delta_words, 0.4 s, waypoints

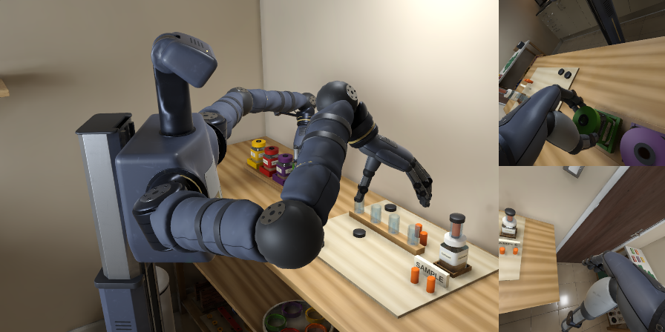R 244 468 932, 0 100 0, 100 0 -9, 96, tips 15 -12 123, 21 106 124, 4 106 125, -13 107 122, -28 104 102. L 139 741 1754, 1 100 0, 19 0 98, 47, tips 21 -16 125, 23 -78 126, 6 -77 125, -10 -43 56, -22 -42 51. Base. Camera 857, -2 39 92, 100 5 0

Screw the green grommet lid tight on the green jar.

R right 0 L left 1 down 1 cw 5 tipleft 1 close 15t494470492i499516498m500512497r500500500l500500500 B500500500
